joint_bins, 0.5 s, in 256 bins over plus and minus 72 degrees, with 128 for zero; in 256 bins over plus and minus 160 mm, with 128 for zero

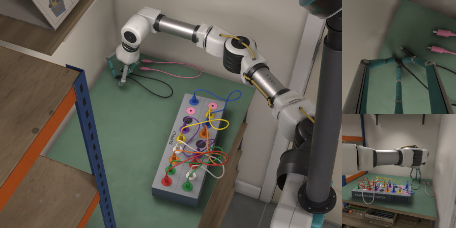R joints 93 45 -87 42 -92 70 -1, 798 -450 14, 30 -1 -95, -95 5 -30, 24, tips 0 -20 199, 15 9 199, -15 8 199. Torso joints 246. Base. Camera 98 677 1486, 24 -56 -79, -92 -39 -1

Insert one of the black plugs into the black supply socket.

124 140 129 150 121 109 139 0 128 133 127 122 124 127 134 124 126 128 128 128 128
